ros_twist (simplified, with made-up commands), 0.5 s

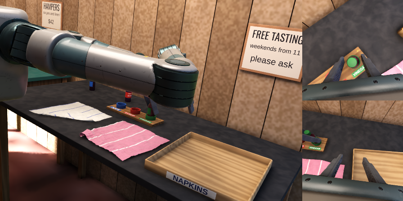R 590 -464 169, 57 0 -82, 0 -100 -1, 72. L 716 -233 65, 37 -21 -91, -50 -87 0, 60. Base. Camera -372 -988 501, 78 56 -28, 60 -79 12

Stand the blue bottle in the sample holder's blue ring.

right_twist: {linear: {x: 0.000, y: 0.000, z: 0.000}, angular: {x: 0.00, y: 0.00, z: 0.00}}
right_gripper: {position: 0.072}
left_twist: {linear: {x: 0.001, y: 0.008, z: 0.095}, angular: {x: 0.00, y: 0.00, z: 0.07}}
left_gripper: {position: 0.060}
cmd_vel: {linear: {x: 0.000, y: 0.000}, angular: {z: 0.000}}
